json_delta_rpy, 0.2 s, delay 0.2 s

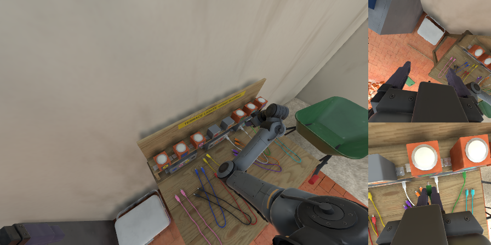R 365 -641 176, 38 -14 -91, -4 -99 14, 12. L 321 210 478, 0 0 -100, 38 -92 0, 94. Base. Camera 221 -44 780, 50 -36 -79, -58 -81 0

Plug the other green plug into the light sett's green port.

{"right": {"position": {"x": 1.5, "y": -0.4, "z": 0.5}, "grip": 0.00}}
